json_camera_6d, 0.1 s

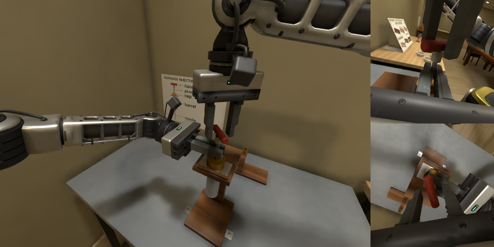R 72 16 303, 0 88 48, -99 8 -15, 36. L 75 61 324, 85 26 -46, -53 41 -75, 7. Base. Camera 507, 0 -88 -48
{"right": {"position": [0.072, 0.016, 0.303], "rotation": [0.167, 0.471, -0.866, -0.986, 0.080, -0.146], "gripper": 0.036}, "left": {"position": [0.075, 0.061, 0.324], "rotation": [0.002, -0.876, -0.482, -0.527, 0.408, -0.746], "gripper": 0.007}, "base": [0.000, 0.000, 0.000]}

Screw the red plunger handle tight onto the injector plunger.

{"right": {"position": [0.072, 0.017, 0.301], "rotation": [0.166, 0.470, -0.867, -0.986, 0.078, -0.147], "gripper": 0.036}, "left": {"position": [0.075, 0.061, 0.324], "rotation": [0.003, -0.876, -0.483, -0.526, 0.409, -0.745], "gripper": 0.000}, "base": [0.000, 0.000, 0.000]}
